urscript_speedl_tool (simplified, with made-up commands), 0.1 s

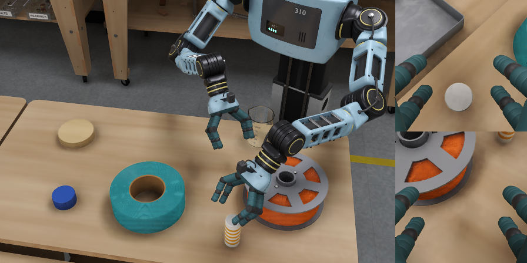R 94 958 997, 29 70 -65, -91 0 -41, 83, tips 19 -50 131, 19 49 131, -19 50 131, -19 -50 131. L 72 945 738, -60 69 -40, -56 0 83, 65, tips 19 39 131, 19 -42 131, -19 -40 131, -19 41 131. Base. Camera 1089, 0 68 73, 100 1 0

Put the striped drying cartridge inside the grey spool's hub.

right: speedl(in_tool([0.000, 0.000, 0.000, 0.00, 0.00, 0.00]), a=5)
right: rq_move(66)
right: set_thumb([0.000, 0.000, 0.000])
right: set_index([0.000, 0.000, 0.000])
right: set_middle([0.000, 0.000, 0.000])
right: set_ring([0.000, 0.000, 0.000])
left: speedl(in_tool([-0.062, 0.000, 0.055, 0.00, 0.00, 0.00]), a=5)
left: rq_move(123)
left: set_thumb([0.000, 0.000, 0.000])
left: set_index([0.000, 0.016, 0.000])
left: set_middle([0.000, 0.000, 0.000])
left: set_ring([0.000, -0.013, 0.000])
set_base([0.000, 0.000, 0.00])
